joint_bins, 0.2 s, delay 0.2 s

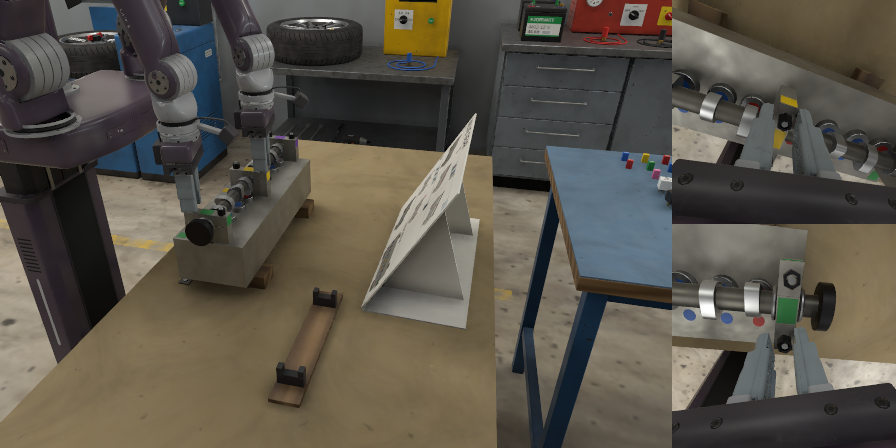R joints 4 8 38 114 1 20 160, 348 -206 195, 0 0 -100, 27 -96 0, 22. L joints -29 25 31 90 0 34 -141, 409 -6 194, 0 0 -100, 17 -99 0, 22. Torso joints 795. Base. Camera 807 -970 627, -21 85 -49, 97 24 0

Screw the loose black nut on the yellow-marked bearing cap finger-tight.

128 128 128 128 128 129 54 60 128 127 129 129 128 127 203 60 128 128 128 128
